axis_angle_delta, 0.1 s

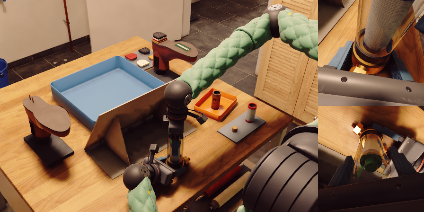R 575 1 121, 0 0 -100, -67 74 0, 70. L 576 3 21, 8 -91 -42, -100 -9 0, 68. Camera -67 692 993, 58 -55 -60, -69 -73 1

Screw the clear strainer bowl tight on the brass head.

right position: 0.1 0.0 0.0; rotation: 0.08 0.99 0.08 0.1; gripper: 3.0
left position: 0.0 0.0 -0.1; rotation: 0.95 -0.25 -0.21 0.4; gripper: 5.8
